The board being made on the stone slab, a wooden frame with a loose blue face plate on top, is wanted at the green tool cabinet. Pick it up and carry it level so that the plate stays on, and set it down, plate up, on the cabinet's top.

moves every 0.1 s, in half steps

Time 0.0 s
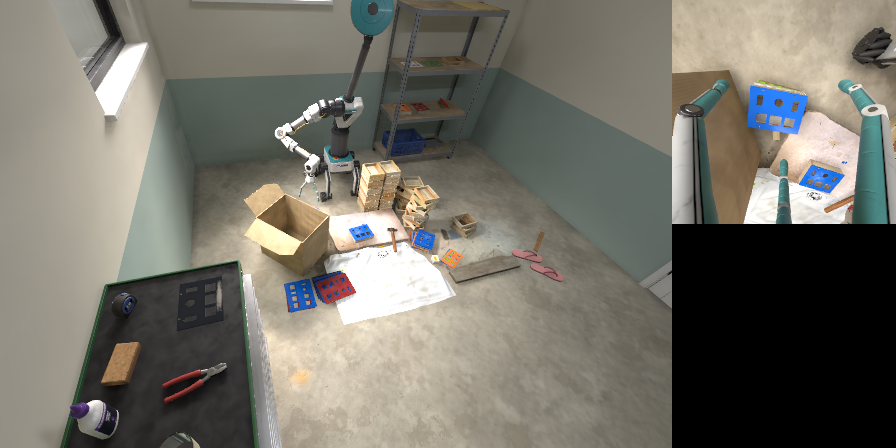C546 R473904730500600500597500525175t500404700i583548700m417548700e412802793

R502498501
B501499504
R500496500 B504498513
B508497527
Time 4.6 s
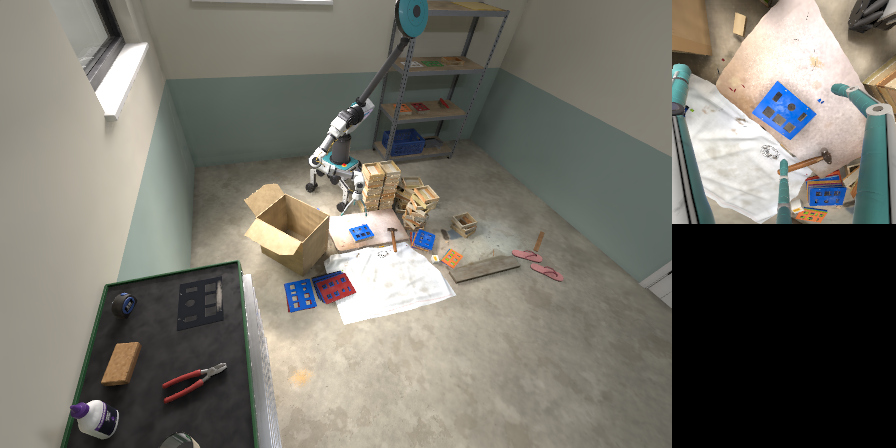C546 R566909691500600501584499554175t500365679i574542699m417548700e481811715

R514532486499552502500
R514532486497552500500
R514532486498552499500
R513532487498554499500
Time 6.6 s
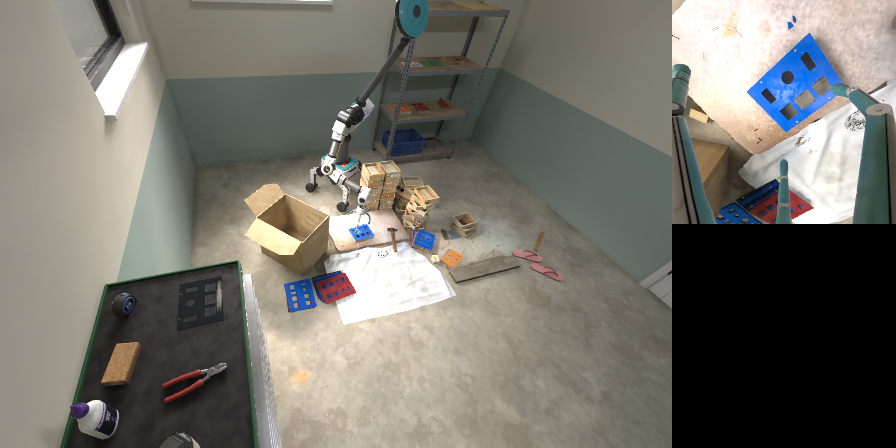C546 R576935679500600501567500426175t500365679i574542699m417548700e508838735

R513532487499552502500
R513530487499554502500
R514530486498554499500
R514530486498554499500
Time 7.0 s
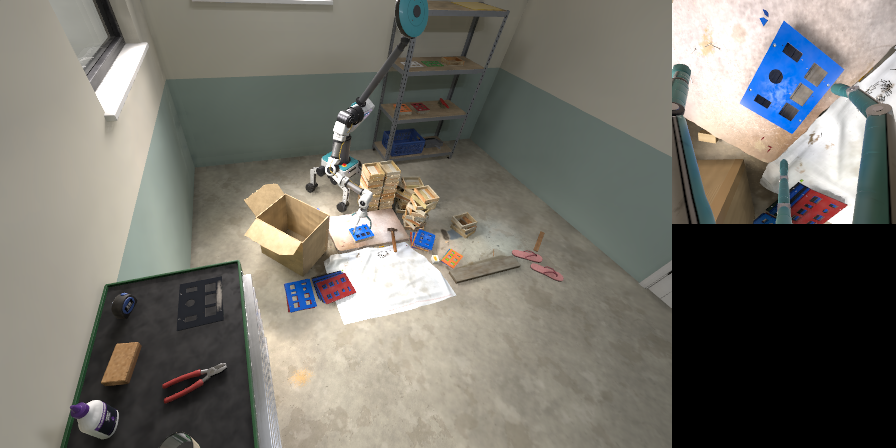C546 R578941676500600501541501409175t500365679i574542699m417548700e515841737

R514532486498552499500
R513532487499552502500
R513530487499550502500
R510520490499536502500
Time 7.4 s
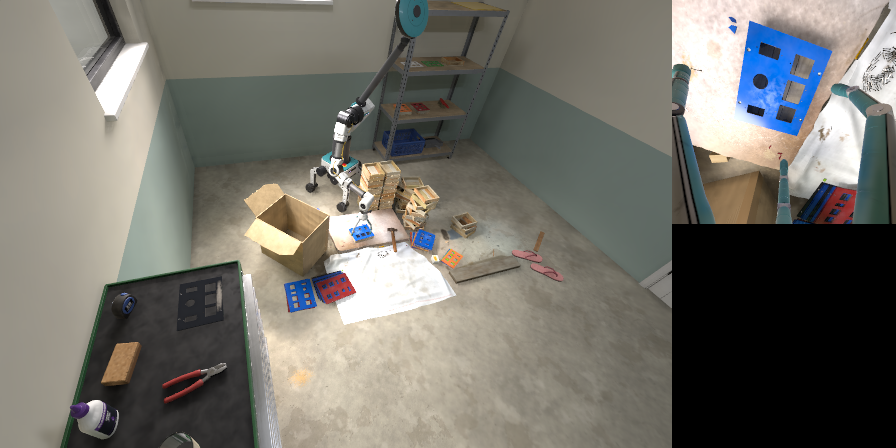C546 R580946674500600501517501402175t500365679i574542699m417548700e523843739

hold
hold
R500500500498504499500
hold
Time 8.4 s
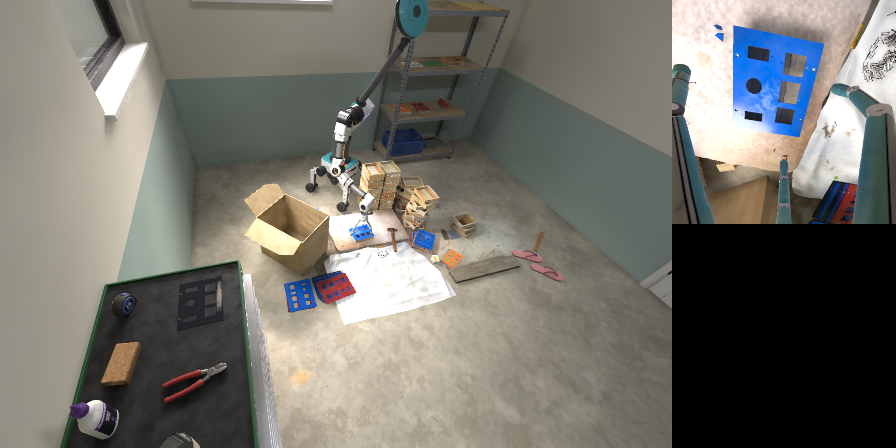C546 R581948673500600500505500400175t500365679i574542699m417548700e526844739

R497566500
R497570500
R497566500
R499560502
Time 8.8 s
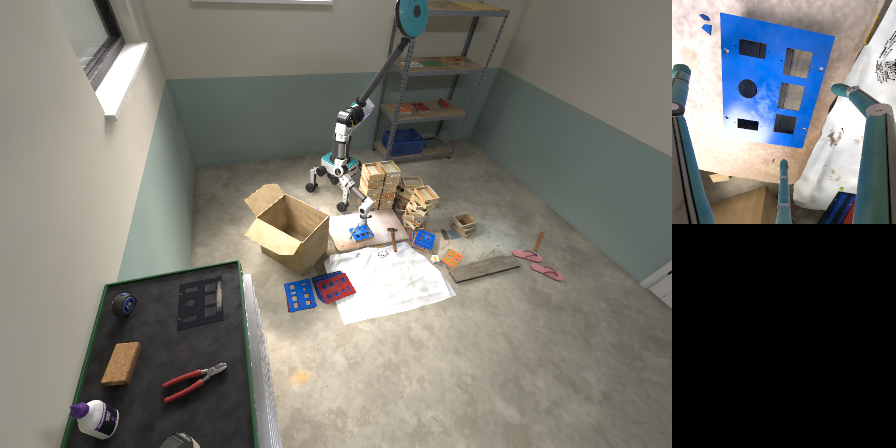C546 R581959673500600501505501400175t500365679i574542699m417548700e532843738

R499550502
R500538500
R499524502
hold
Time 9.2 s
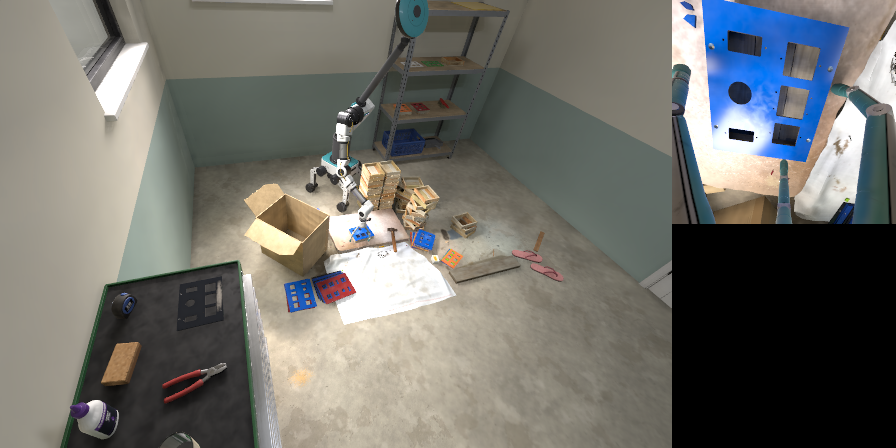C546 R581967673500600501505501400175t500365679i574542699m417548700e537843736

hold
hold
hold
Rt500505503i492496500m502499499
Rt500517511i482490503m503498499
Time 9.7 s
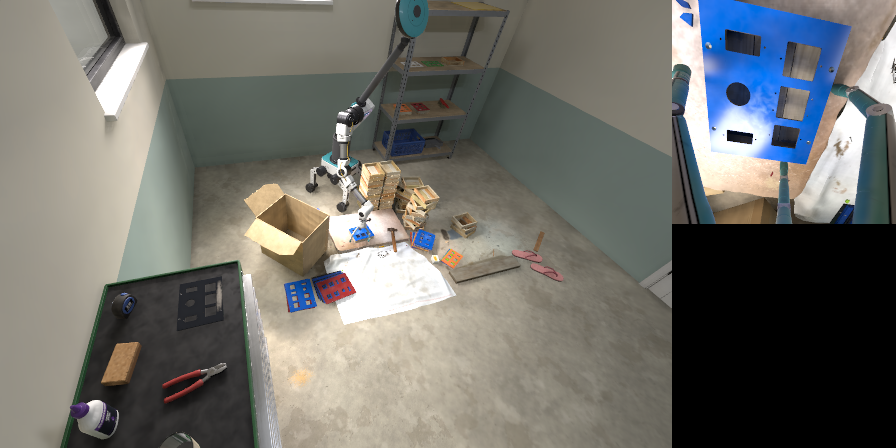C546 R581968673500600500505500400175t500366680i571541699m418548699e538843736

Rt500518511i482490503m504498500
Rt500519510i482490502m507496501
Rt500517508i482490501m507496501
Rt500520509i483489500m507496501
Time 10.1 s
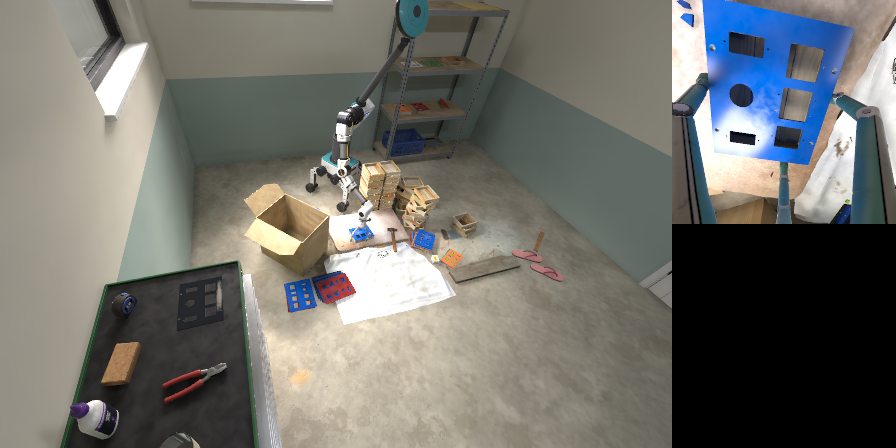C546 R581967673500600501505501400162t500386692i552533702m425543700e538843736

Rt500520508i485487500m506496500
Rt500519508i486485500m506497500
R498498499497500500500t500517507i487483500m506497500
Ri488481500m506497500
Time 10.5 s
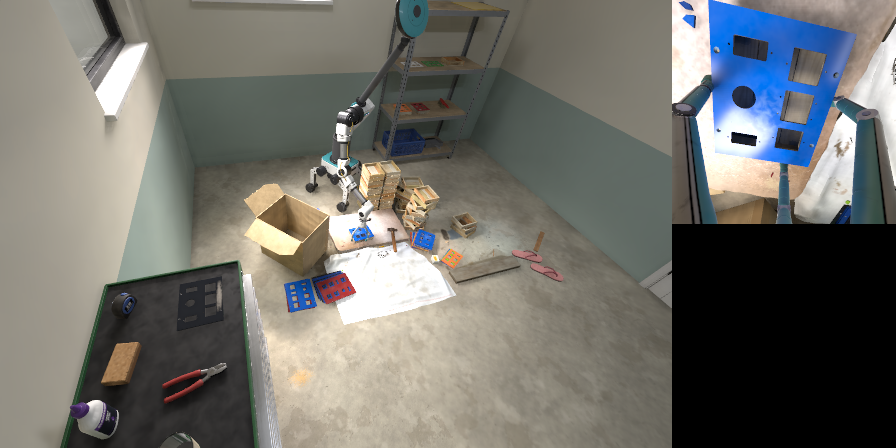C546 R581967674500600501505501400153t500390694i549536702m433539700e538843736

hold
hold
hold
Rm503498500
hold
hold
Rm503498499
Rm504497499
Rm505497499
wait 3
R500494500
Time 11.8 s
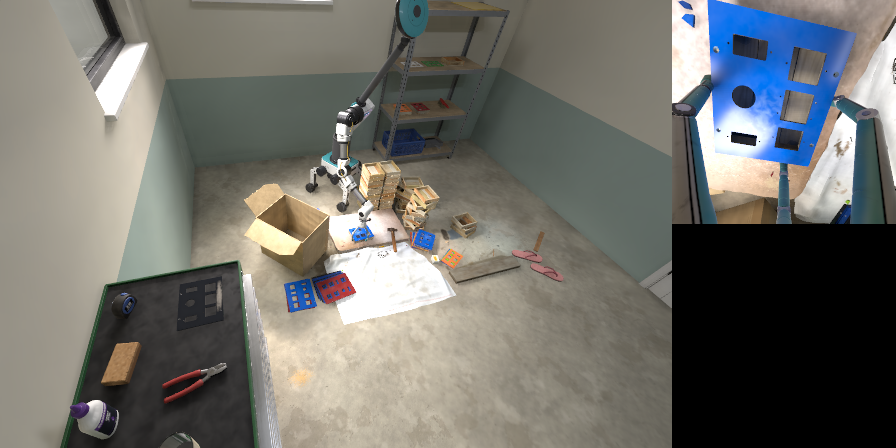C546 R581967674500600501505501400149t500390694i550536702m439535698e538843736

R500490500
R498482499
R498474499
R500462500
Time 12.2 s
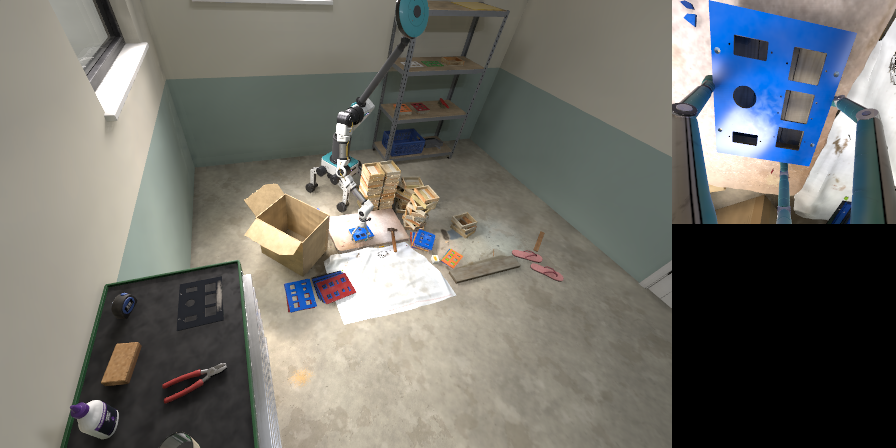C546 R580965673500600500505500400148t500391694i551537702m439535698e536843737

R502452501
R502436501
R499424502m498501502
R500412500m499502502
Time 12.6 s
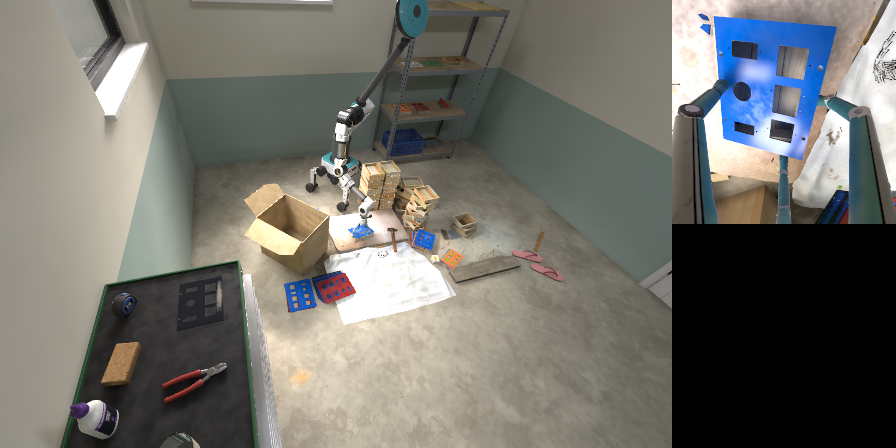C546 R581956673500600500505500400127t500405700i540520702m440534700e531844739

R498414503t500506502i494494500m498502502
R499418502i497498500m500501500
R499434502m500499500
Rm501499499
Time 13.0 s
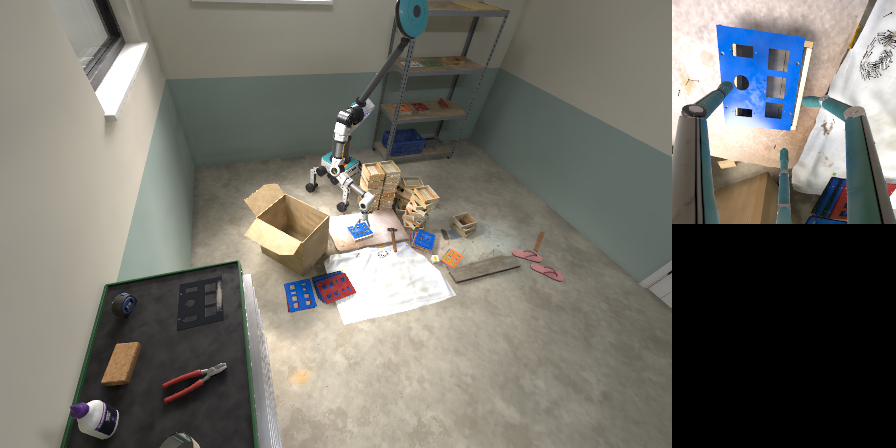C546 R581945673500600499505499400121t500409701i536517702m440535700e524844741

R500478500
hold
hold
hold
Rt500482493i509509498m493504500
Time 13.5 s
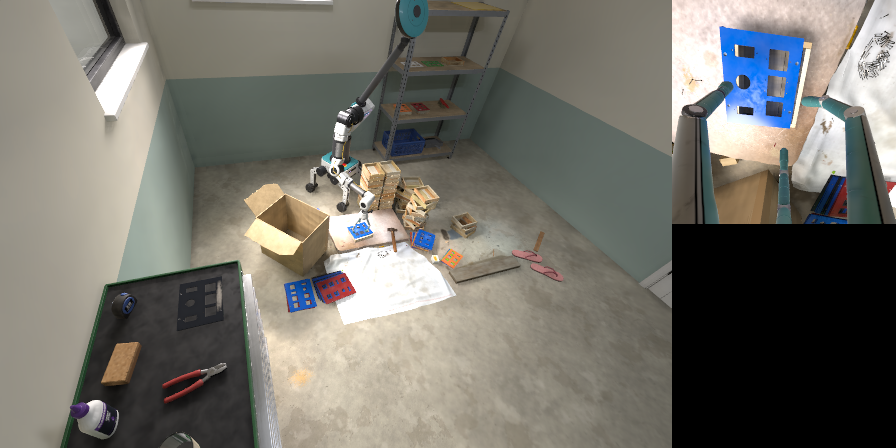C546 R581943673500600500505500400122t500408701i536517702m440535700e524844741

Rt500480492i516513500m496502501
Ri516512500m496502501
Ri517511498m496502501
Ri518510498m495503501
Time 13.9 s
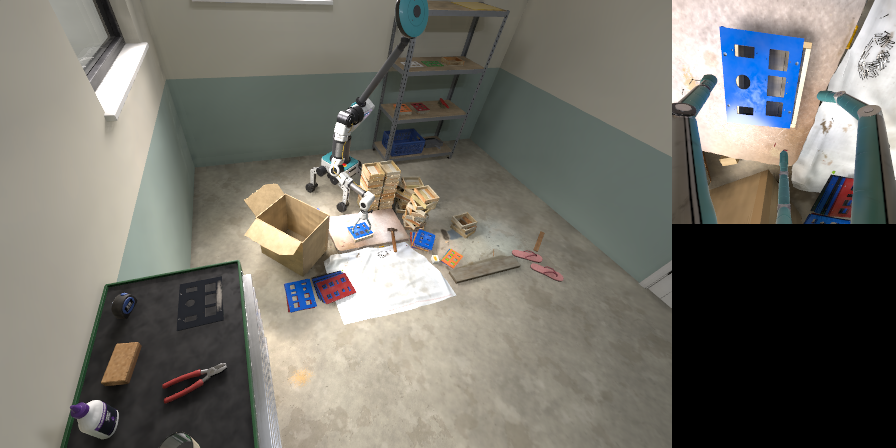C546 R581943673500600500505500400158t500389693i558534701m432539701e524844741

Ri517510497m495503500
Ri512507498m495503500
Ri509505499m494503500
Ri507504499m494503499
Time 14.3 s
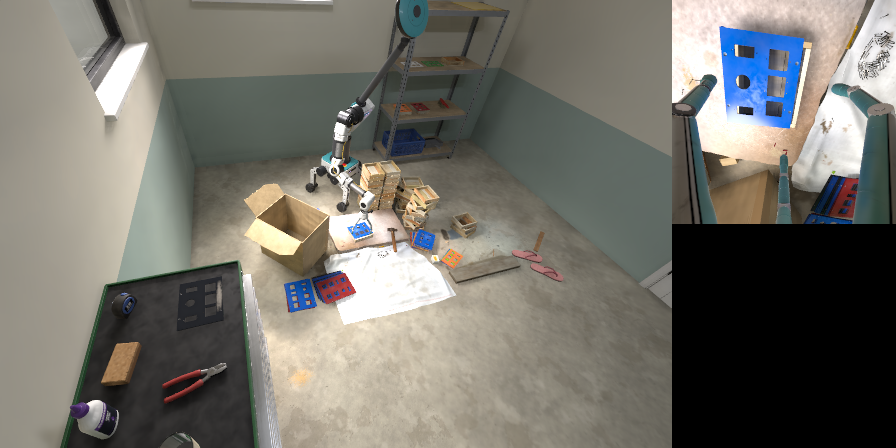C546 R581943673500600500505500400175t500389693i576543699m425543701e524844741

Ri506504499m494504499
Ri506504499m494504499
Ri505503499m495503499
Ri505503499m497502499
Ri505503499m498501500
Rt500493496i501500501
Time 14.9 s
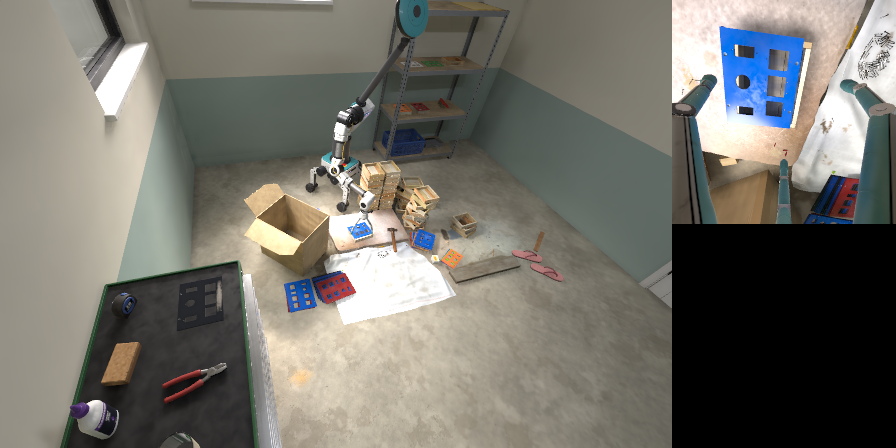C546 R581943673500600500505500400175t500389693i584549697m417548699e524844741

Ri501500501
Rt500495498i501501501
hold
hold
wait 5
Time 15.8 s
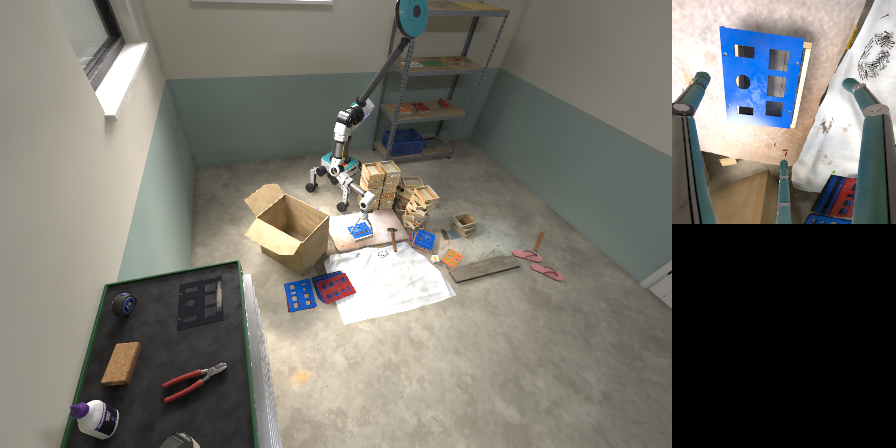C546 R581943673500600500505500400175t500382690i587551698m416548700e524844741

R496514512500498500500
R490530523500496500500
R483550535500494500500
R482562539500494500500
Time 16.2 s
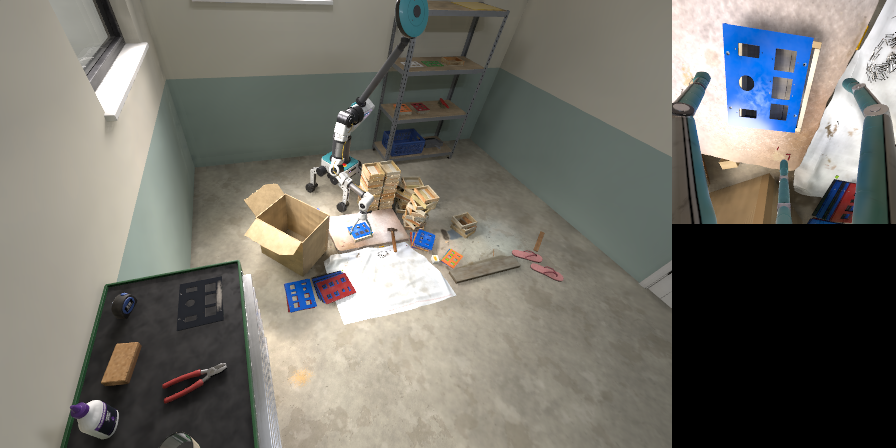C546 R579948676500600500507500400175t500382690i587551698m416548700e523844742

R484570536
R488574528
R493572518
R495566509
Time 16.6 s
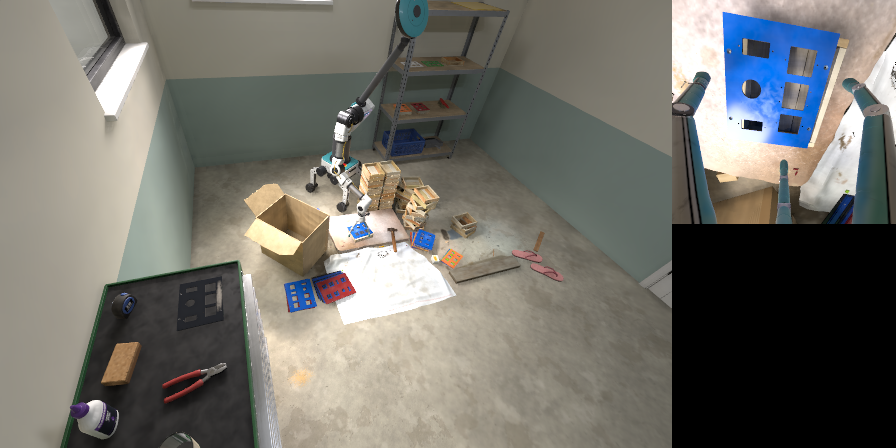C546 R577960681500600500508500400175t500382690i587551698m416548700e525845744

R498556503
R499544502
R504528495
R506514492
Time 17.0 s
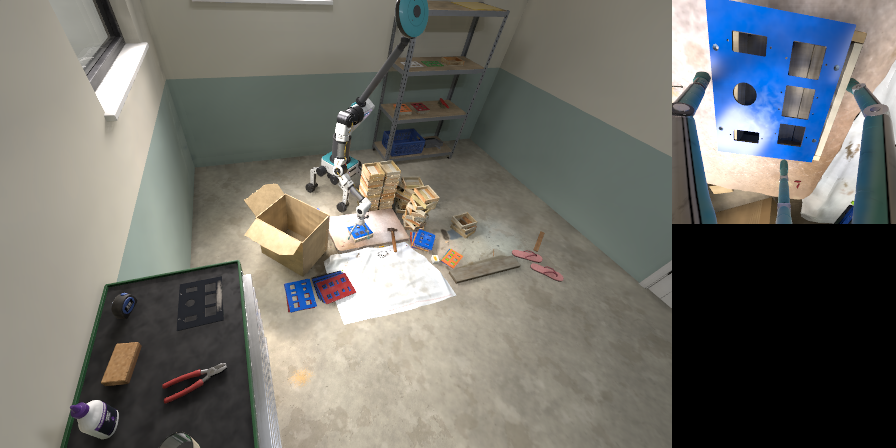C546 R577967681500600500508500400175t500382690i587551698m416548700e530845743

R508504486
R510500485
R508498483
R510498485
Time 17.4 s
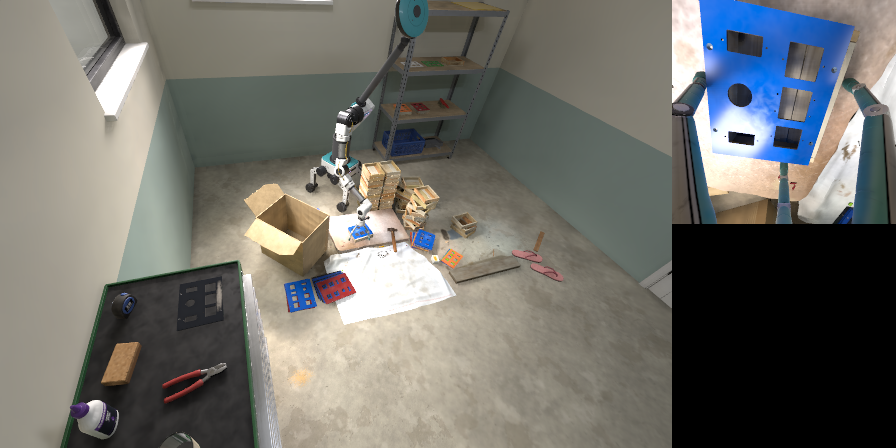C546 R579968678500600500508500400175t500382690i587551698m416548700e533844741

R508496486t500501500
R506498489
R505496491t500502500
R503496492t500501500
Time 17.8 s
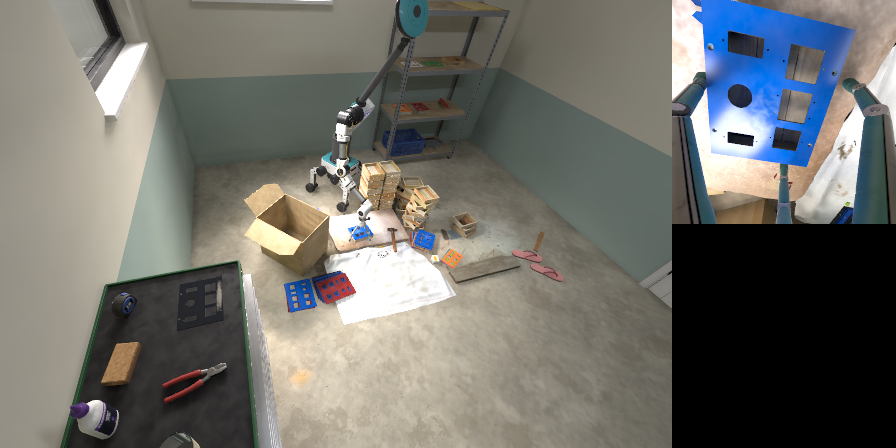C546 R580968676500600500508500400175t500383690i587551698m416548700e536844739

hold
Rt500499501
Rt500499500
hold
hold
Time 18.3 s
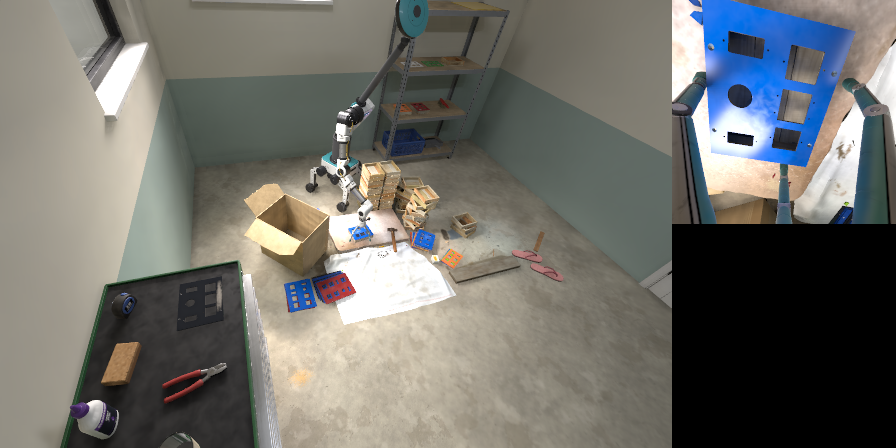C546 R580968676500600500508500400175t500382690i587551698m416548700e536844738

Rt500514507i496497500
Rt500517508i486491505
Rt500501501i482490506
Rt500509503i482490505
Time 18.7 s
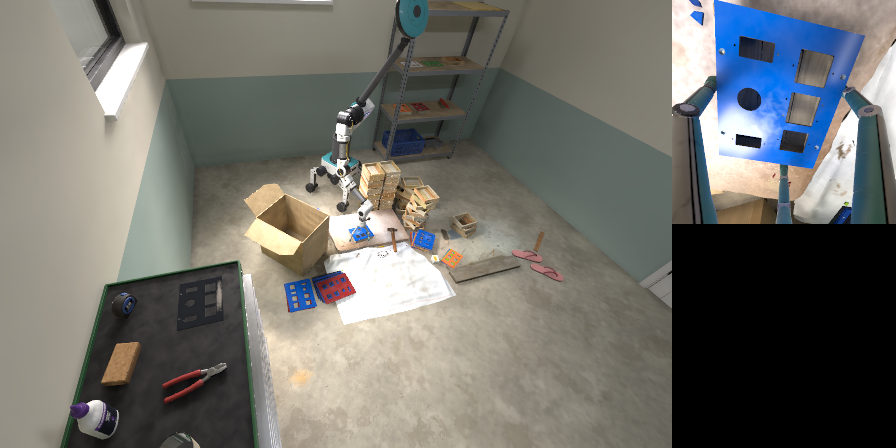C546 R580968676500600500508500400175t500391695i571542703m416548700e536844738

Rt500509503i482490504
Ri482489503
Rt500512504i484487503
Rt500514504
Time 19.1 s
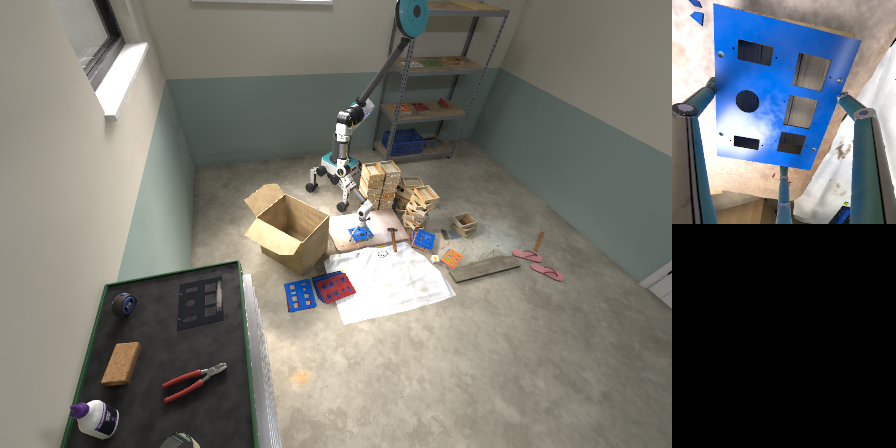C546 R580968676500600500508500400171t500396696i562541704m416548700e536844738

Ri489486502
Ri490485502
R500498500
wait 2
Rt500489496i505503500
Rt500484493i502501502
Rt500481490i499500502
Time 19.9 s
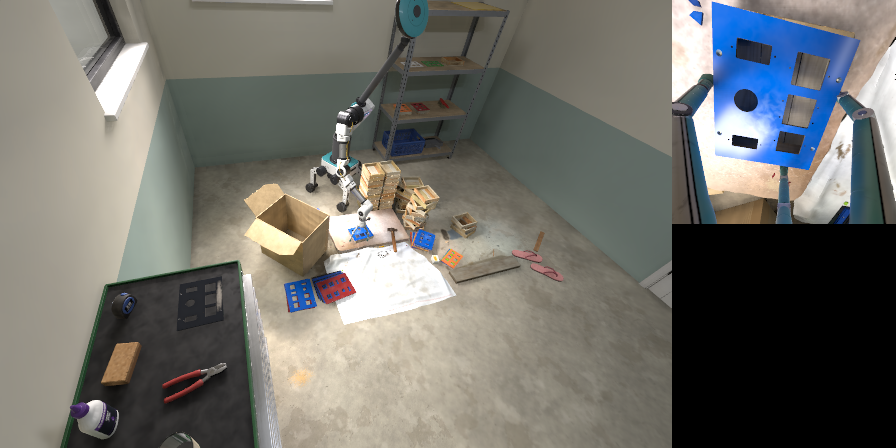C546 R580968676500600500508500400175t500384690i564542705m416548700e536844738

Rt500489494i499500502
Rt500500501i503503501
Rt500506504i506505499
Ri513510496
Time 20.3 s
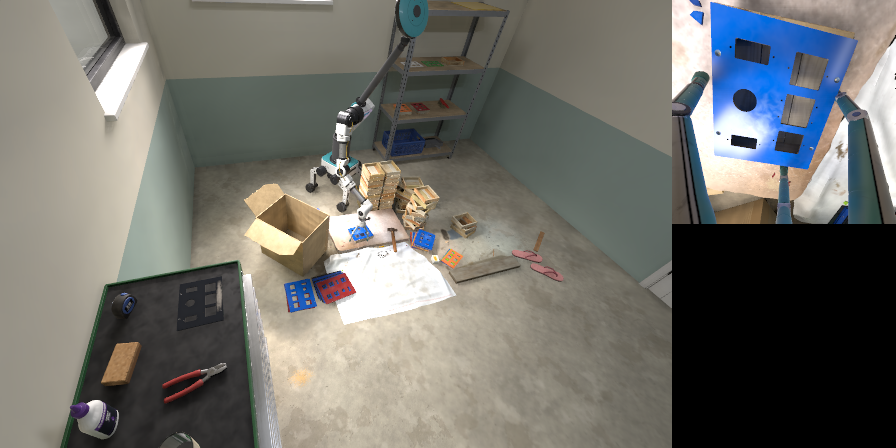C546 R580968676501600500508500400175t500382690i567544706m416548700e535844739

Rt500503501i517512493
Ri518511493
Rt500502501i510503496
Rt500504503i500495500
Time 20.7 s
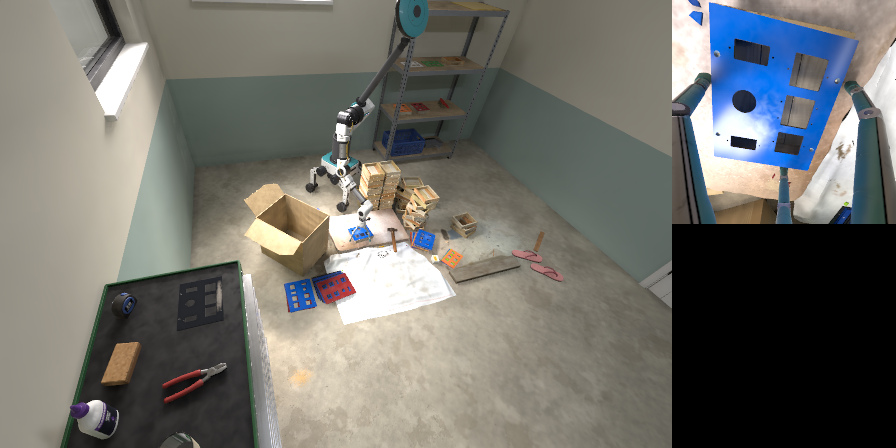C546 R580968676500600500508500400175t500385691i586555699m416548700e536844738

Rt500506504i500495500
Ri499496500
Rt500503502i498497500
Rt500504502i497497501
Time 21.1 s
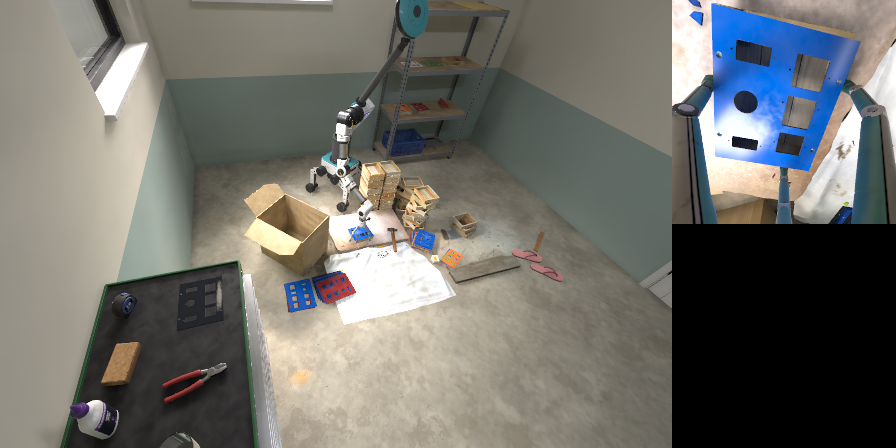C546 R580968676500600500508500400175t500390695i583548700m416548700e536844738

Rt500504501
hold
Rt500501499i499500500
Rt500498499
R496496502500504500500t500496499
